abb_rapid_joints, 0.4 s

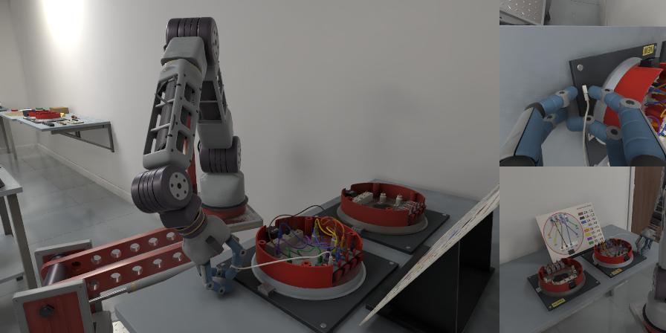R joints 117 34 105 26 66 -148, 202 -456 17, 52 14 -84, 81 22 54, 15, tips 18 -15 147, 18 16 147, -18 -15 123, -18 -31 144. Torso joints 285. Base. Camera 23 -1037 414, 34 90 -27, 93 -36 -2
MoveAbsJ [116.5,34.0,104.9,26.4,66.4,-147.6], vmax, fine, tool0;
g_MoveTo 14.8;
Set_thumb [18.5,-14.6,146.6];
Set_index [18.4,16.2,146.6];
Set_middle [-18.4,-14.7,122.9];
Set_ring [-18.4,-30.6,143.5];
Set_torso [285.0];
Set_base [0.0,0.0,0.0];

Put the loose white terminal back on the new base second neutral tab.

MoveAbsJ [116.5,33.4,104.7,26.2,67.1,-147.2], vmax, fine, tool0;
g_MoveTo 15.4;
Set_thumb [18.4,-14.8,146.7];
Set_index [18.4,16.1,146.6];
Set_middle [-18.4,-14.9,122.6];
Set_ring [-18.4,-24.5,146.1];
